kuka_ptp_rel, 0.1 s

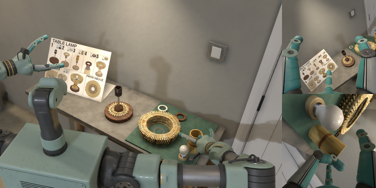R joints 2 101 -38 115 51 3 33, 459 -447 90, 75 33 -57, 53 23 82, 115, tips 0 27 99, 74 42 146, -73 42 146. L joints 65 69 -17 142 -124 65 -66, 430 201 463, 79 -61 -7, -61 -79 0, 142, tips 0 82 147, 71 -41 147, -71 -41 147. Torso joints 335. Base. Camera -455 -330 1034, 78 13 -61, 19 -98 3

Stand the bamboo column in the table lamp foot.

R: GRIP(113.5)
R: SET_thumb({thumb_x 0.0, thumb_y -1.2, thumb_z -2.7})
R: SET_middle({middle_x 0.9, middle_y 0.2, middle_z 0.0})
